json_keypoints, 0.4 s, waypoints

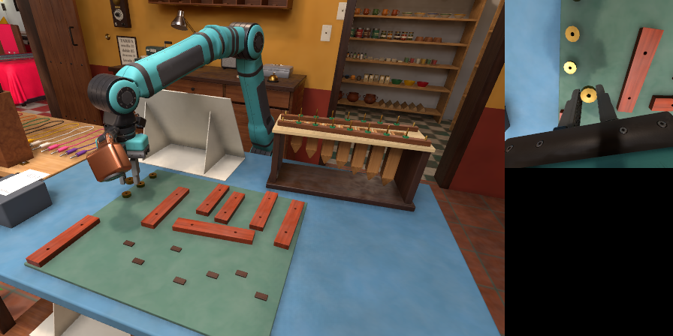R 729 -383 867, 0 -1 -100, -8 100 -1, 24. Base. Camera 1351 -55 1248, -88 -1 -47, -3 100 4
{"arm": {"points": [729.0, -382.3, 987.0, 730.7, -404.9, 867.1, 727.3, -361.4, 866.8]}, "base": [0.0, 0.0, 0.000]}

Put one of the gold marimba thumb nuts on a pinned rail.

{"arm": {"points": [658.9, -259.9, 1050.3, 668.4, -275.4, 930.1, 648.2, -243.5, 930.4]}, "base": [0.0, -0.1, 0.000]}
